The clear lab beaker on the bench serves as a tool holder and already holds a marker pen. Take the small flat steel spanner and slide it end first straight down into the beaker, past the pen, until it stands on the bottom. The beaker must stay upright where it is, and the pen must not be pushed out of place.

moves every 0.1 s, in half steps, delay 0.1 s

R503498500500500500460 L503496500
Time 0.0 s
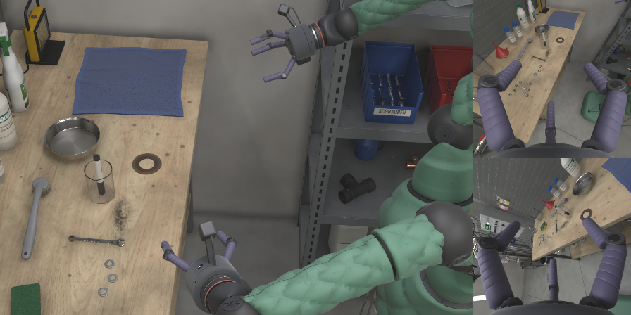C545 R521772603407528475488541591102e643704590 L489756441467543584579463550102e589719424

R493502493506496500460
R481510479511490501460
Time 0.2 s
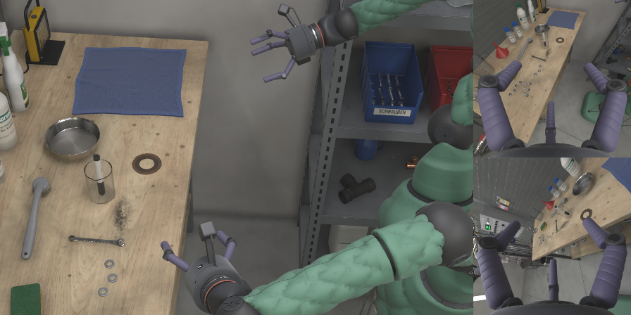C545 R521772603407528475488540591102e643704590 L489756441468543584579463550102e589719424

R466522461521482500500
R451532447528476502500
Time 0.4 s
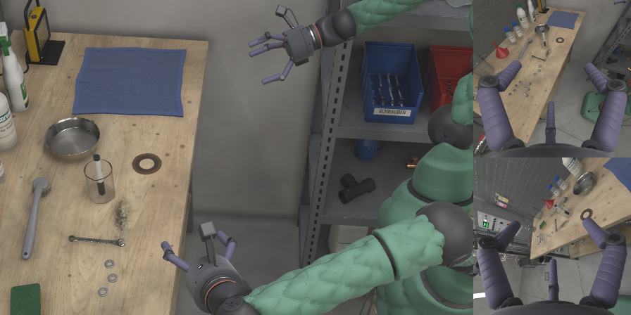C545 R519773601408529473485537592100e642704591 L489756441468543584578463550102e588719424

R442538437535472501460
R438540432537470502461
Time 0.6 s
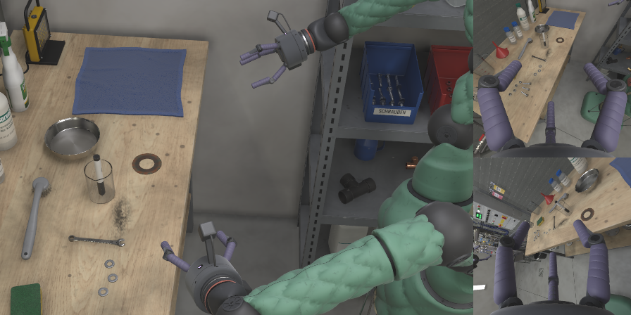C545 R514776596410531469478529593068e638705593 L489756441468543584578463550102e588719424

R439540431540468502500
R439542431540468502500
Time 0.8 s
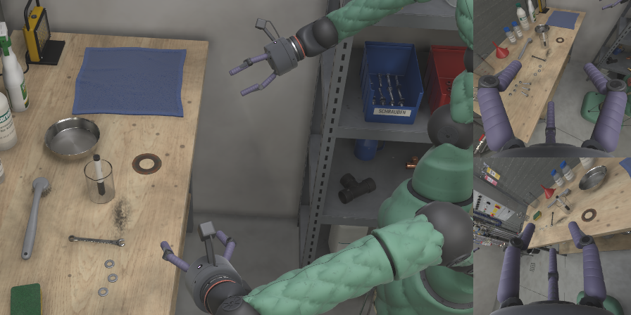C545 R509780590413534465470519594062e632707595 L489756441468543584578463550102e588719424

R438542432540468502500
R438542432537470502500
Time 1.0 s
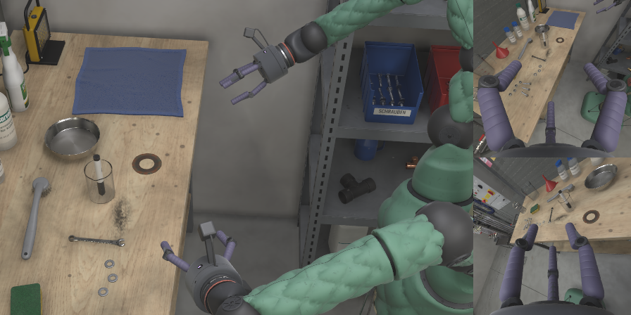C545 R503784585416538461461508592044e626708597 L489756441468543584578463550102e589719424

R438542432537470502500
R439542431537470502500
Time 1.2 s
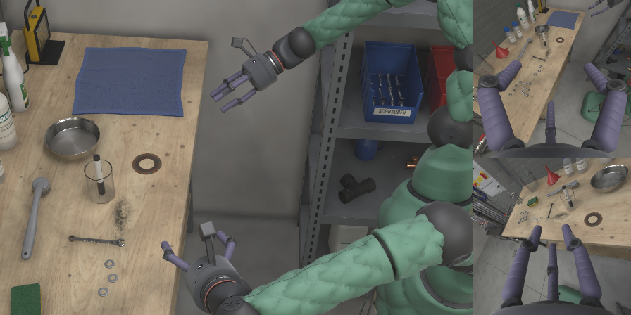C545 R498787579420542458453498588039e620710597 L489756441467543584578463550102e589719424

R439544434540468502500
R439544434540468502500
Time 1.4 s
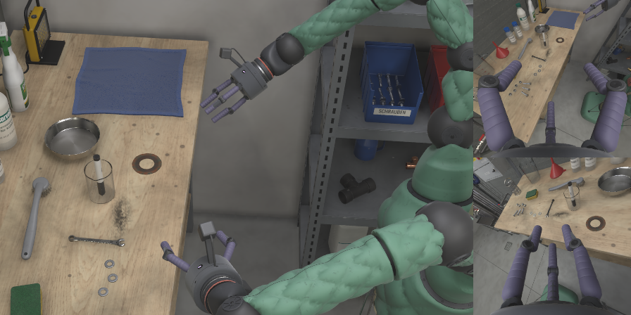C545 R493791573423547456446488583039e613712597 L489756441467543584578463550102e589719424

R439544434540468502500
R439544434537470502500
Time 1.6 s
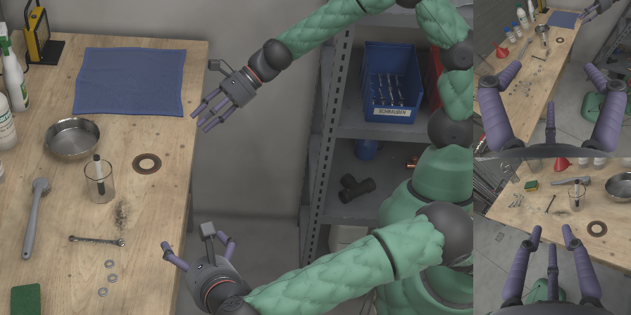C545 R487795568427551455438479575039e606714597 L489756441467543584578463550102e589719424

R440546435537470502500
R440546435538470504500
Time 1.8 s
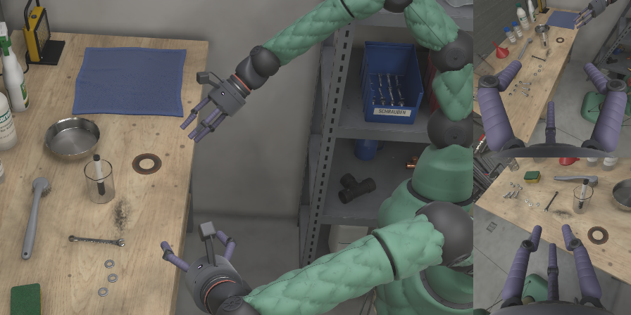C545 R482799562431556454432471567039e599716595 L489756441467543584578463550102e589718424

R440548435540470502500
R439548437540470502500
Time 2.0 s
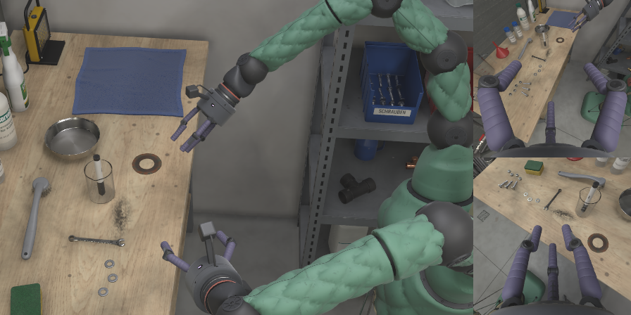C545 R477803557435561455426464557039e592718593 L489756441467543584578463550102e589718424

R440548438538470501500
R440548438538468504500
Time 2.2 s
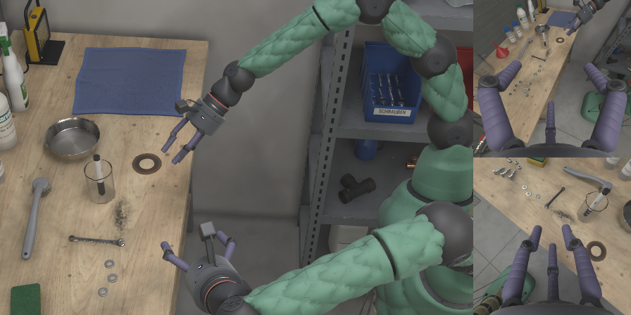C545 R471808551439566456422458546039e584721590 L489756441467543584578463550102e589718424

R441550440538468504500
R441552440540468502500
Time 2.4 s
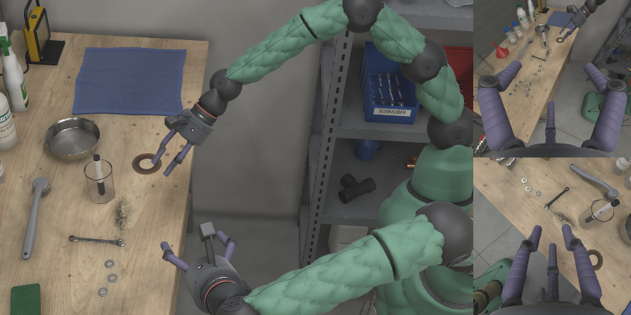C545 R466812546442570458418453533039e578724587 L489756441467543584578463550102e589718424

R443552441540470502500
R443554441540470502500
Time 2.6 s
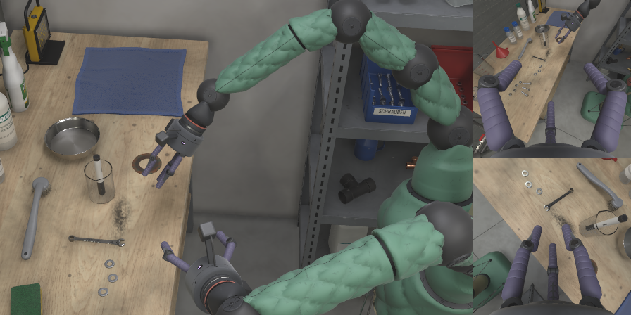C545 R461817541446575461416450520039e571728582 L489756441467543584578463550102e589718424

R443556444540470502500
R444558446540470502500
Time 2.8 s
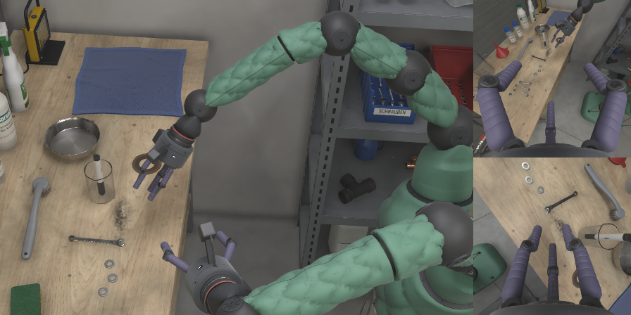C545 R456821536449579465415448507039e565733577 L489756441467543584578463550102e589718424

R445562447538470504500
R447566449538470504500
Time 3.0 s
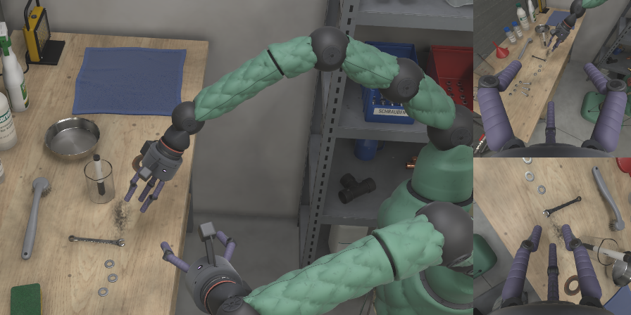C545 R451826531452582470415448493039e560739571 L489756441467543584578463550102e589718424

R452566455535470504500
R458566462531474502500
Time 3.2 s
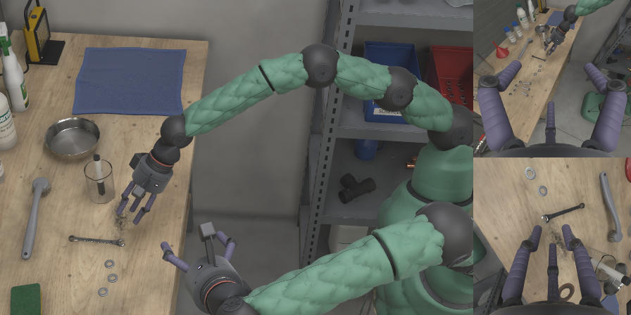C545 R446832527454585475417448480039e555747565 L489756441467543584578463550102e589718424

R469560471523482501500
R477552480
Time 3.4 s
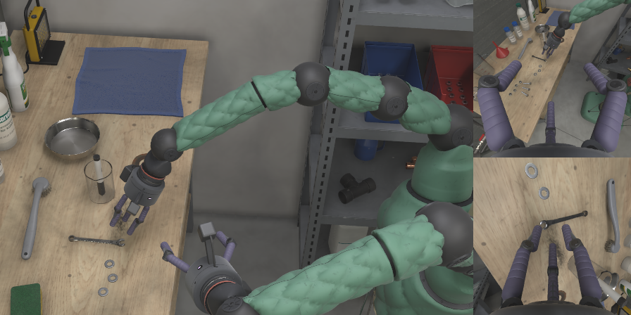C545 R442838523455587479419451469039e551755560 L489756441467543584578463550102e589718424

R486536491
R495518497
